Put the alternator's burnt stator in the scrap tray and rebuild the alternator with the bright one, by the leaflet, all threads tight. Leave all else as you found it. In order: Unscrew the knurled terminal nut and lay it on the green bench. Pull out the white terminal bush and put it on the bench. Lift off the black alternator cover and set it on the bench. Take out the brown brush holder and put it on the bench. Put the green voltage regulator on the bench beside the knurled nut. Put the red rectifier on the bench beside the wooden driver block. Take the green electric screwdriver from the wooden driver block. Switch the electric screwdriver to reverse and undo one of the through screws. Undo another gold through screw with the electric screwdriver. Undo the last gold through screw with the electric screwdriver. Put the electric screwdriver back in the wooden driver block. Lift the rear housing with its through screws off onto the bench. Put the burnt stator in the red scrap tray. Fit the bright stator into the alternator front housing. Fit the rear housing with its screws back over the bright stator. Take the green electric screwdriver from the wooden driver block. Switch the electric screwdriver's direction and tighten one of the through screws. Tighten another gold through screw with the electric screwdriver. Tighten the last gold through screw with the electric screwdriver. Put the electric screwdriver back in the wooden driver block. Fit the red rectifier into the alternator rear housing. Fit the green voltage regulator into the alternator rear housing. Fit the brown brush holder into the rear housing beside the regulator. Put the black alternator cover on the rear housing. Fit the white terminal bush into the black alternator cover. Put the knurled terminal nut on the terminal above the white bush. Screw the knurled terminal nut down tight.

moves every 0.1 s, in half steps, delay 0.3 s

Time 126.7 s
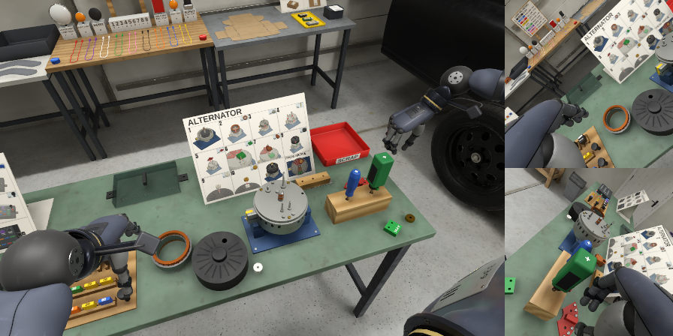C545 R602649412500600500402500479021t515528624i523565625m506565625r490541566l479539560e680586366 L438620313500600500518500402096t515512623i521394624m504394625r487393622l472396602e452582211

R498450494500510500500
R491452492500518500500
R487466491500528500500
R484480488500536500500
R485490485500538500500
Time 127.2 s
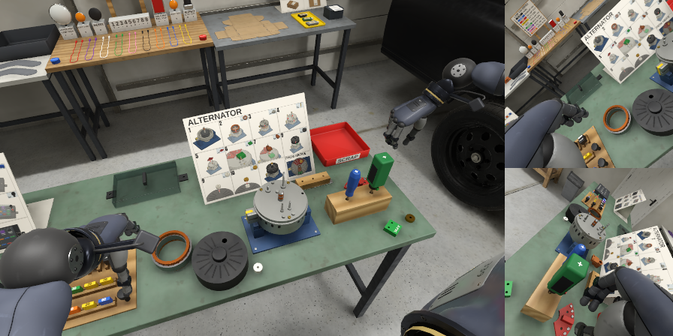C545 R601641412500600500401500484021t515528624i523565625m506565625r490541566l479539560e682584365 L438620313500600500518500402096t515512623i521394624m504394625r487393622l472396602e452582211

R485494485500538500500
R486498487500538500500
R484500488500538500500
R486500487500538500500
R485500485500538500500
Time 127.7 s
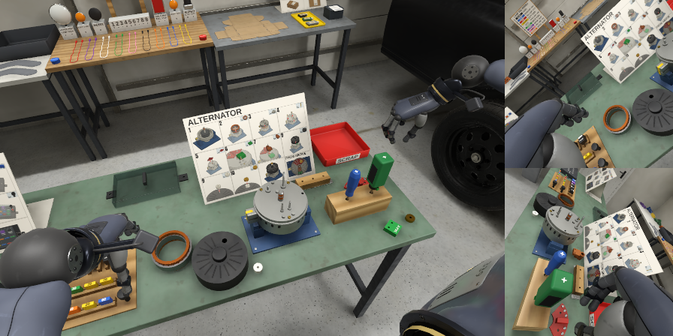C545 R597637408500600500402500518021t515528624i523565625m506565625r490541566l479539560e685583360 L438620313500600500518500402096t515512623i521394624m504394625r487393622l472396602e452582211

R485500485500538500500
R485500485500538500500
R483500486500538500500
R483500486500538500500
R484500488500538500500
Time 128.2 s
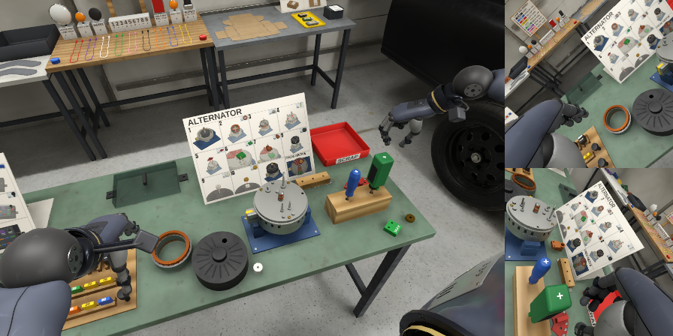C545 R593637405500600500414500551021t515528624i523565625m506565625r490541566l479539560e686583359 L438620313500600500518500402096t515512623i521394624m504394625r487393622l472396602e452582211

R486500487500538500500
R486500487500538500500
R486500487500538500500e477496528
R483500486500538500500
R483498486500538500500
